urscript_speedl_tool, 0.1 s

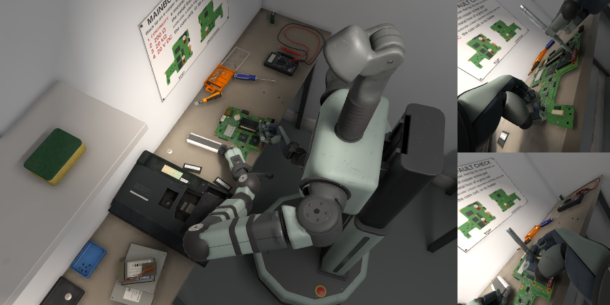R 66 1150 720, -99 -1 15, 15 4 99, 0, tips 14 29 91, 16 46 92, 6 37 56, -9 35 50. L -22 1210 648, -14 91 39, 32 42 -85, 6, tips 14 -26 87, 15 -53 91, 5 -36 63, -8 -34 56. Base. Camera 1971, -3 87 49, 100 4 0

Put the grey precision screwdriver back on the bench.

speedl(in_tool([-0.002, -0.002, 0.007, 0.62, -0.03, 0.00]), a=5) # right
rq_move(255) # right
set_thumb([0.000, 0.000, 0.000]) # right
set_index([0.000, 0.000, 0.000]) # right
set_middle([0.000, -0.001, 0.011]) # right
set_ring([0.000, 0.000, 0.000]) # right
speedl(in_tool([0.003, -0.002, 0.001, 0.00, 0.00, 0.00]), a=5) # left
rq_move(223) # left
set_thumb([0.000, 0.000, 0.000]) # left
set_index([0.000, 0.000, 0.000]) # left
set_middle([0.000, 0.000, 0.000]) # left
set_ring([0.000, 0.000, 0.000]) # left
set_base([0.000, 0.000, 0.00])
